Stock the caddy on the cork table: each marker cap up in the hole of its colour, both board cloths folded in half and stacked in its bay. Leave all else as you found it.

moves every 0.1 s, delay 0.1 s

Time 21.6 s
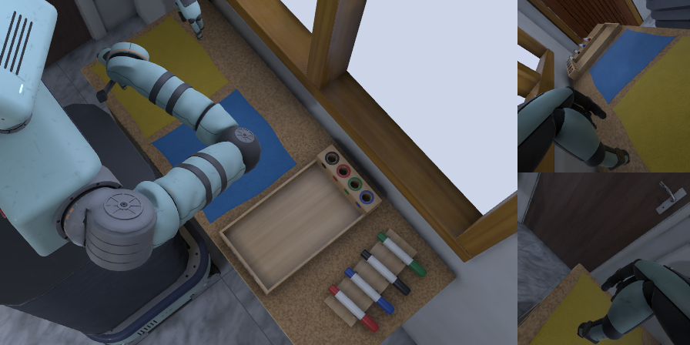C570 R417809421500600500439500579034t513507605i513571605m505537563e489765357 L459809454500600500438500579034t513492605i513429606m505463562e377743474

hold
hold
hold
hold
hold
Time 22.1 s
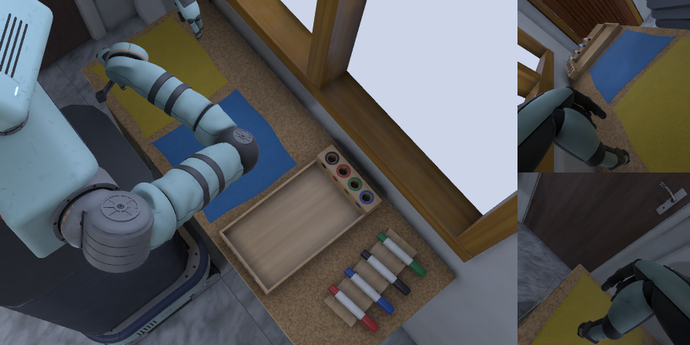C570 R417809421500600500439500579034t513507605i513571605m505537563e489765357 L459809454500600499438500579034t513492605i513429606m505463562e377744474

hold
hold
R501510499 L501510499
R501523499 L501522499
R501529499 L501527499
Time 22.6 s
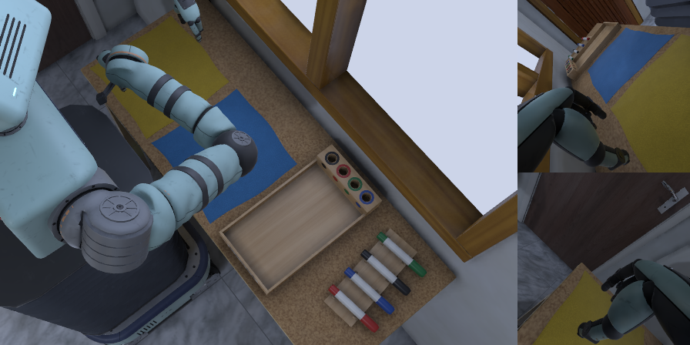C570 R417812421500600500439500579034t513507605i513571605m505537563e489766356 L459812454500600499438500579034t513492605i513429606m505463562e378745473

R501529499 L501528498
R501528499 L500528498
R500525499 L500525499
R500521498 L500520499501500500500
R500517498 L500517498
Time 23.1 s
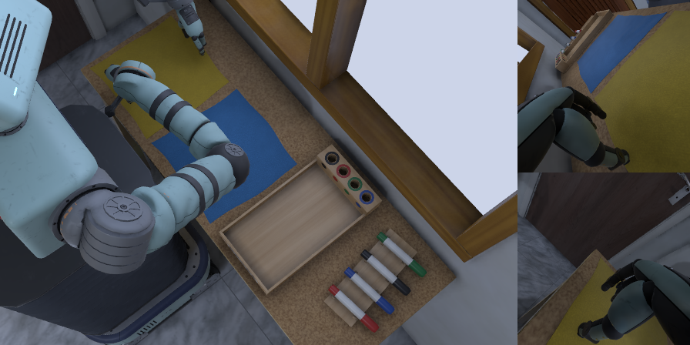C570 R417828421500600500439500579034t513507605i513571605m505537563e485774353 L460828454500600499438500579034t513492605i513429606m505463562e381755470

R500513499 L500513499
R500510499 L500509499
L499504499
R500500499
hold
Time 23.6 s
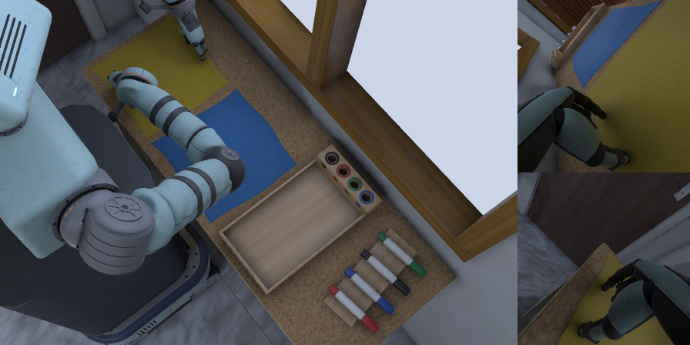C570 R417834421500600500439500579034t512507605i513571605m505537563e482776351 L459834454500600500438500579034t512493605i512429606m505463562e382759468

L500500499
hold
Rt500502500i500497500 Lt500498500i500501500
Rt500504500i500495500 Lt500496500i500504500
R500500499500500500500i500495500
Ri500495500
Ri500495500
hold
Rt501500500i500495500 Lt501498500i501502500
Ri500495500 Lt501492499i501508499m500500498
Lt501485498i501515498m500500497
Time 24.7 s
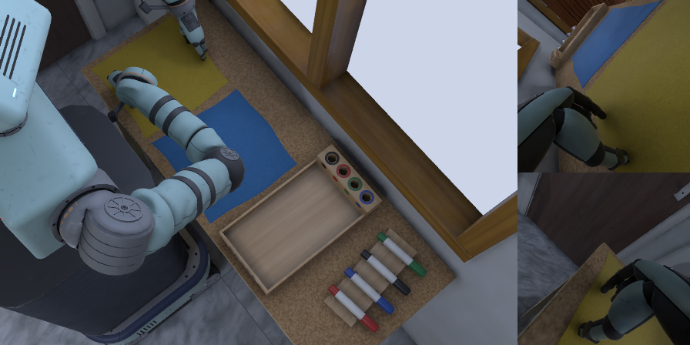C570 R417834421500600500439500579032t512507605i512567605m505537563e482776352 L460834454500600500438500579033t512492605i512429606m505463562e382759467

Ri500495500 Lt501482498i501517498
Lt501482497i501516497m500500497
Ri500495500 L500499498t501484497i501512497m500500497
Rt500501500i500494500 Lt501486497i501510498
Lt501491498i501507499m500500497
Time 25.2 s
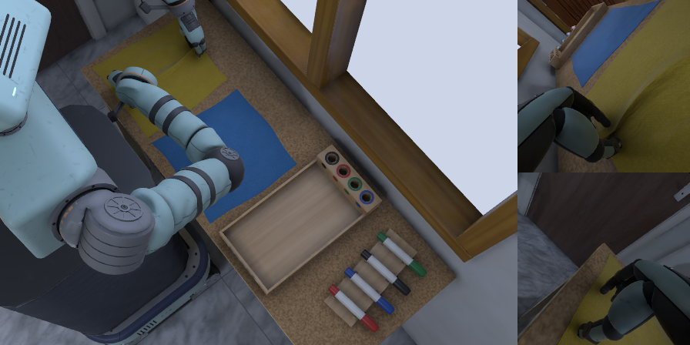C570 R417834421500600500438500579032t512506604i512566606m505537563e482776351 L459834454500600500438500579006t513474602i514449602m505463558e382759467

R501500498t501503500i501496499 Lt500494499i501506499
Rt501510499i502490498m500500498 Lt500495499i501505499m500500498
Rt501517499i502484497m500500497 Lt500494499i501506499m500500498
Rt501519498i502483497 Lt500493498
Rt501518498i501487497m500500497 Li500507498m500499498
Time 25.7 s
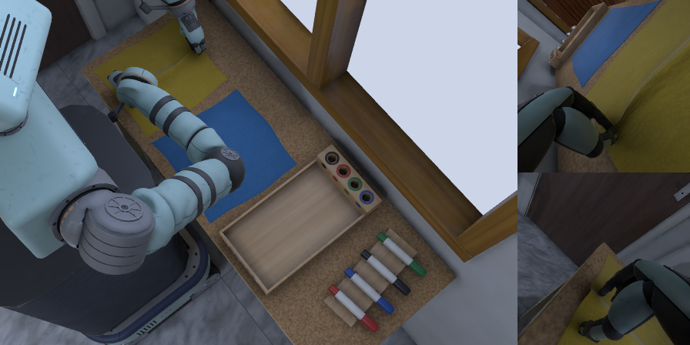C570 R417834421500600500439500579024t513510604i513557604m505537561e482776351 L460834454500600500438500579000t514467601i515454603m505463555e382759467

Rt501516497i501490498m500500497 Lt500492498i500509497
Rt501512497i501492498 Lt500491498i501509497
Rt501510498i501493499m500500497 Lt501491497
Rt501507499i501494499 Lt501490497i502511496
Rt500507498m500500497 Lt501490496
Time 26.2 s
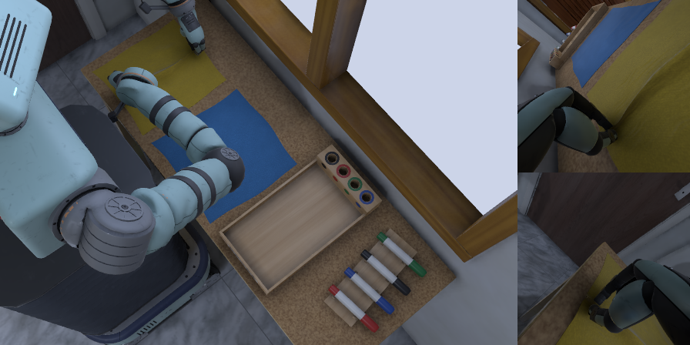C570 R417834421500600500439500579000t514530602i515542602m505537557e482777351 L459834454500600500438500579000t513466603i514454604m505462553e382759467

Rt500508498i501492498
Rt500509497i501491497m500500498 L500498498t501489496i502512495
Rt500510497m500501498
Rt500512497i501490496 L500498498
Rt501512496
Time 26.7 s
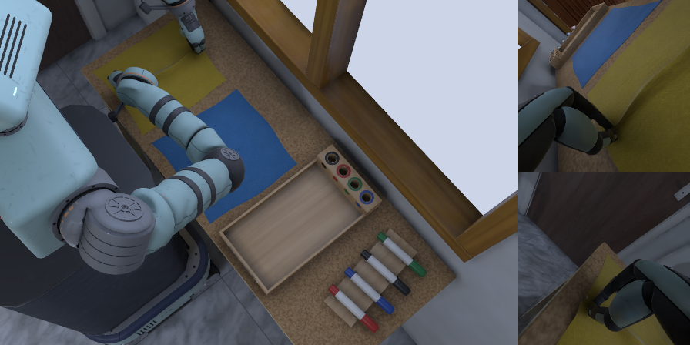C570 R417834421500600500439500579000t513529603i514541603m505538553e482777351 L460834454500600500438500579000t513466603i514454604m505462553e382759467

Ri502489496
Rt501513495i502489495
R500499499t501512496i502490496 L500498499t501490497i502511496
R500498499t500511496i501491496 L500496499t501491497i502510496
R500496499t500511497i500492497 L500494499
R500494498t500510497 L499493499t500492497i501509496
R500490498 L499491499
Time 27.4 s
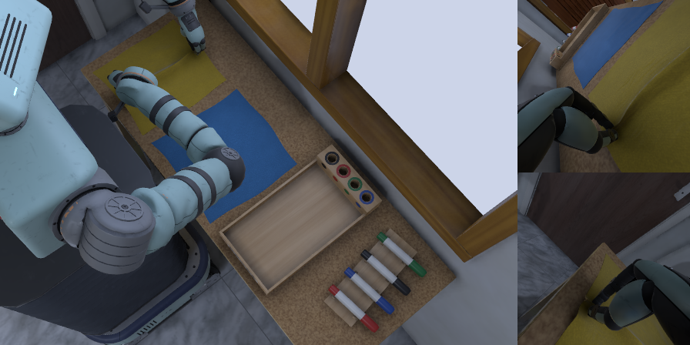C570 R417833421500600500439500579000t513529604i514541604m505538552e483776352 L460833454500600500438500579000t514466603i515454604m505462553e382759468

R500486499 L500486499i500509497
R499482499 L500482499e499488505
R500480499 L500480498t500493498e499486506
R500483499 L499483498
hold
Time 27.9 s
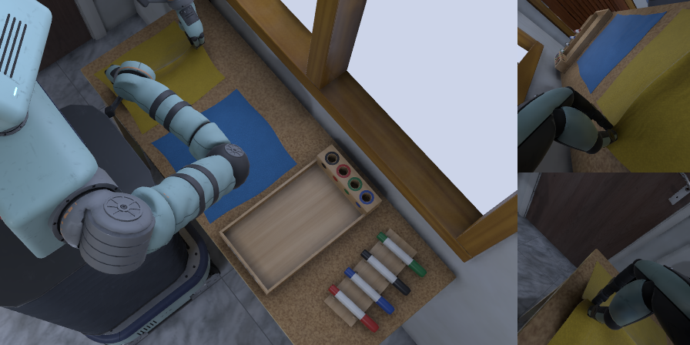C570 R417826421500600500439500579000t513529604i515541604m505538552e485773353 L460826454500600500438500579000t513466603i514454605m505462553e381753470

L500497499t501492497
hold
hold
hold
R502489498 L502489499
R505478498 L504478499
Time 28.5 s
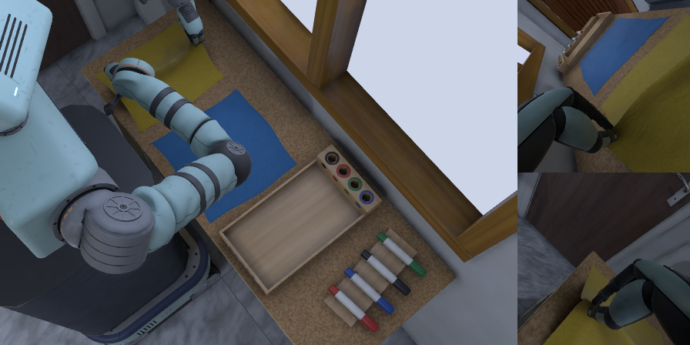C570 R417824421500600500439500579000t513529604i515541604m505538552e485773353 L460824454500600500438500579000t513466603i514454605m505462553e380752471

R507471497500499500500 L507471498
R509467495 L509467495
R512465490 L511464492500499500500
R514465486 L513465488
R515471483500499500500 L515471483500499500500
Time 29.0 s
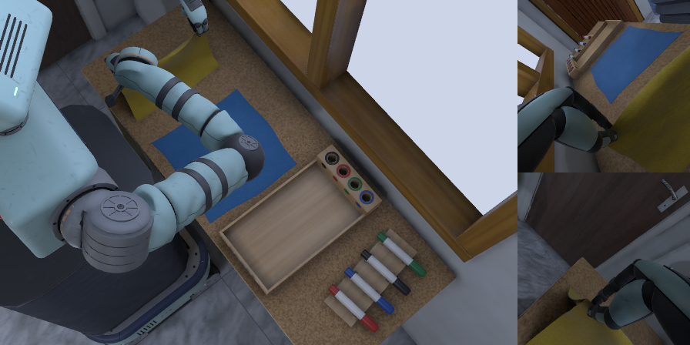C570 R422809419500600500438500579000t513529604i515541604m505538552e493764354 L464809452500600500438500578000t513466603i514454605m505462553e382744473

R516478481 L516478480
R515486481 L515485480
R513492483 L513492483
R507497489 L507496489e510497498
hold
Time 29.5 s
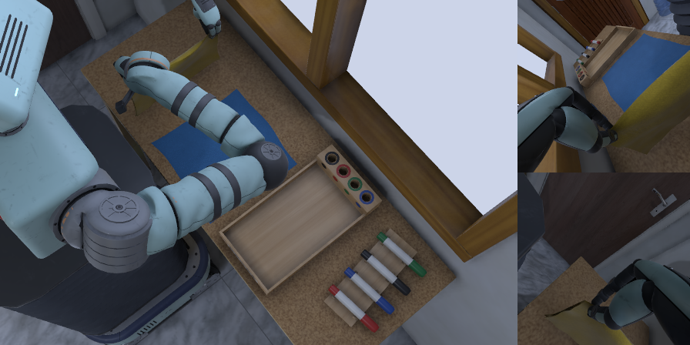C570 R430799410500600501437499578000t513529604i515541604m505538552e503758347 L472799443500600500437500578000t513466603i514454605m505462553e389740472

R500499499
hold
hold
hold
hold
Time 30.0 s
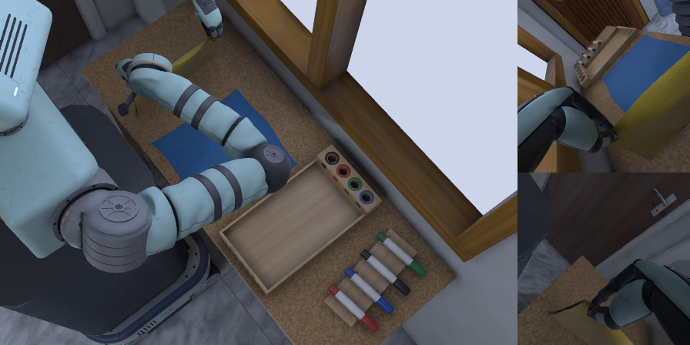C570 R431799409500600500437500578000t513529604i515541604m505538552e504757346 L473798442500600500437500578000t513466603i514454605m505462553e390739472

hold
hold
B500497500
B500488500
B500476500
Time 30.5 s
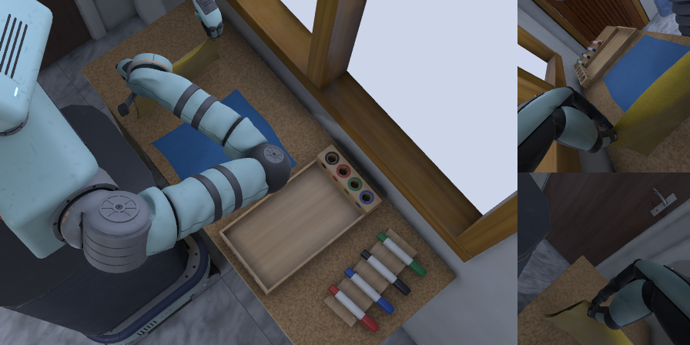C570 R431799409500600500437500578000t513529604i515541604m505538552e504757346 L473799442500600500437500578000t513466603i514454605m505462553e390739472

B500464501
B500453501
B500445501
B500440501
B500438501
